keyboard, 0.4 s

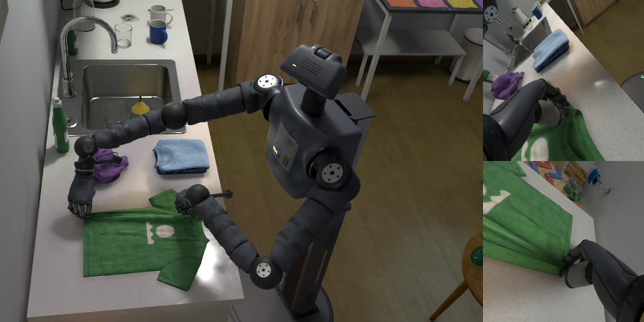R -348 1416 1270, 0 100 0, 0 0 -100, 0, tips 15 44 122, 17 60 125, 4 57 124, -12 54 122, -28 56 110. L -10 1416 1301, 0 100 0, 27 1 -96, 0, tips 16 -45 121, 21 -59 125, 4 -57 124, -12 -53 122, -27 -55 109. Base. Camera 1434, 7 66 74, 99 -11 0

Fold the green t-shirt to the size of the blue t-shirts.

R> d1 r47 s2 thumb 0 1 -1 index 0 -2 0 ring 0 -1 0 little 0 -1 0 L> r42 w1 thumb 0 -1 0 little 0 1 0
